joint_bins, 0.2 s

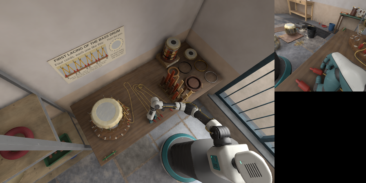R joints 18 47 84 89 -88 -41, 420 -375 -3, -30 29 -91, 69 72 0, 13, tips 17 27 106, 18 67 108, 6 43 74, -10 40 66, -21 39 59. Torso joints 248. Base. Camera 648 -116 1405, -5 -38 -92, -100 6 3

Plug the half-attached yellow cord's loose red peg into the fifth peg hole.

128 127 127 127 128 127 35 128 128 128 128 128 128 128 128 128 128 128 128 128 128 128 128 128 128 128
